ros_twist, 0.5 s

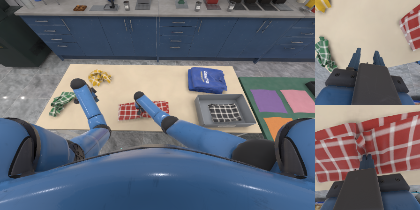R 495 129 22, 2 0 -100, 8 -100 0, 2. L 525 492 162, 18 14 -97, -63 -74 -22, 40. Base. Head 0 62. Camera 95 0 867, 47 0 -88, 0 -100 0

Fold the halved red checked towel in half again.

right_twist: {linear: {x: 0.000, y: 0.001, z: -0.001}, angular: {x: 0.00, y: 0.00, z: 0.00}}
right_gripper: {position: 0.063}
left_twist: {linear: {x: 0.000, y: 0.000, z: 0.000}, angular: {x: 0.00, y: 0.00, z: 0.00}}
left_gripper: {position: 0.040}
cmd_vel: {linear: {x: 0.000, y: 0.000}, angular: {z: 0.000}}
head: {pan: 0.00, tilt: 0.00}
